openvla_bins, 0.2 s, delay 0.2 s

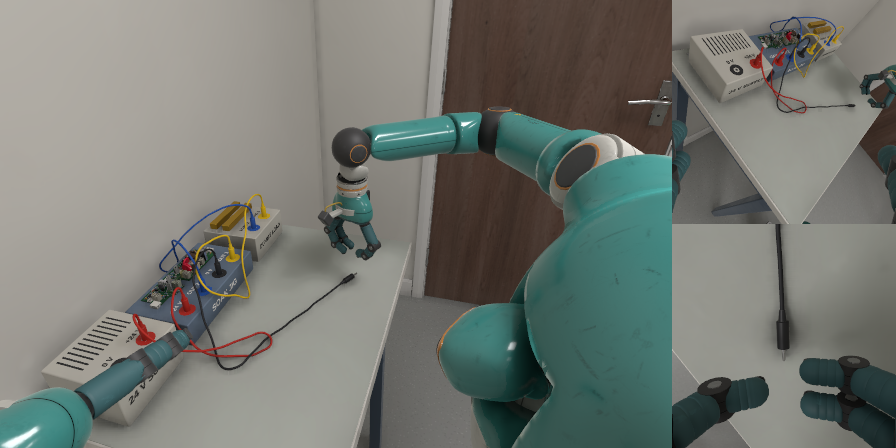R 36 62 892, 4 86 52, -72 -34 61, 18, tips 0 -18 129, 12 17 131, -12 17 130. L -192 143 347, -7 10 99, 79 -60 12, 126, tips 0 75 145, 12 -74 147, -12 -74 147. Base. Camera 574, -3 -86 -51

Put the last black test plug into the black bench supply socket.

123 140 128 128 129 128 44 128 127 128 128 129 128 128 129 128 128 128 128 128 128 128 255 128 128 128 128 128 128 128 128 128 128 128 128
